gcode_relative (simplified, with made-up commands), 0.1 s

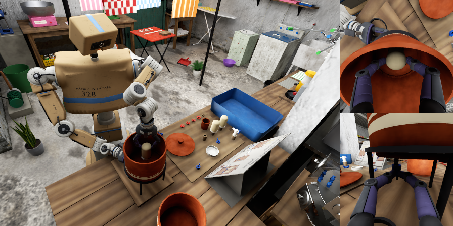R 487 158 87, 68 71 17, 73 -69 -2, 0, tips 0 -6 145, 0 7 146. L 500 174 221, 0 0 -100, 34 94 0, 41, tips 0 28 145, 0 -29 146. Base. Camera 1032 44 907, -70 30 -65, 33 94 9

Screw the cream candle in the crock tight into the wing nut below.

T1 G91 G1 X-0.2 Y-0.2 Z0.6
T2 G91 G1 X0.0 Y0.0 Z0.0 A0.0 B0.0 C0.0 S25.6
